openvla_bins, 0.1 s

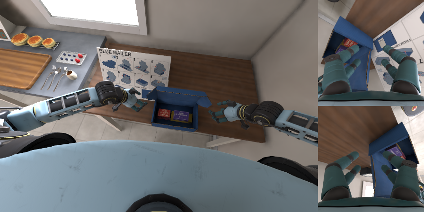R 297 25 611, -29 -1 96, -78 59 -23, 51, tips 18 -34 131, 19 33 131, -19 33 131, -19 -33 131. L -103 -29 635, 39 8 92, -57 -76 31, 51, tips 19 34 131, 19 -33 131, -19 -33 131, -19 33 131. Base. Head 6 66. Camera 1520, 0 -41 -91

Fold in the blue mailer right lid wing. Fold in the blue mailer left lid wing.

132 121 133 134 123 124 118 128 128 128 128 128 128 128 128 128 128 128 128 126 120 134 133 132 132 118 128 128 128 128 128 128 128 128 128 128 128 128 128 128 128 128 128
